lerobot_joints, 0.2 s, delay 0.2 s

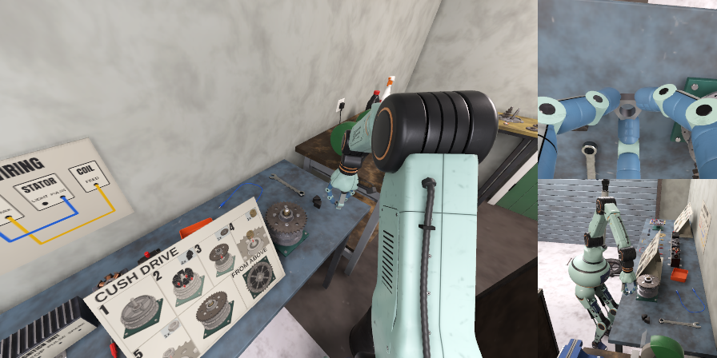R joints 37 25 95 7 54 -121, 404 -306 993, 1 1 -100, 17 99 1, 14, tips 0 -15 146, 13 8 146, -12 8 146. Torso joints 273. Base. Camera 49 170 1534, 69 -36 -63, -46 -89 0
{"j1.pos": 37.0, "j2.pos": 24.7, "j3.pos": 95.1, "j4.pos": 6.5, "j5.pos": 53.9, "j6.pos": -120.8, "grip.pos": 10, "thumb_x.pos": 0.0, "thumb_y.pos": -14.7, "thumb_z.pos": 145.9, "index_x.pos": 12.8, "index_y.pos": 7.7, "index_z.pos": 146.0, "middle_x.pos": -12.3, "middle_y.pos": 8.5, "middle_z.pos": 146.5, "t1.pos": 272.7, "forward.pos": 0.0, "left.pos": 0.0, "turn_left.pos": 0.0}

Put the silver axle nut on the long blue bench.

{"j1.pos": 36.1, "j2.pos": 33.2, "j3.pos": 98.3, "j4.pos": 7.2, "j5.pos": 42.0, "j6.pos": -98.3, "grip.pos": 0, "thumb_x.pos": 0.0, "thumb_y.pos": -4.4, "thumb_z.pos": 140.9, "index_x.pos": -2.2, "index_y.pos": 0.8, "index_z.pos": 138.2, "middle_x.pos": 2.8, "middle_y.pos": -0.4, "middle_z.pos": 137.6, "t1.pos": 272.7, "forward.pos": -0.2, "left.pos": 0.1, "turn_left.pos": 0.0}
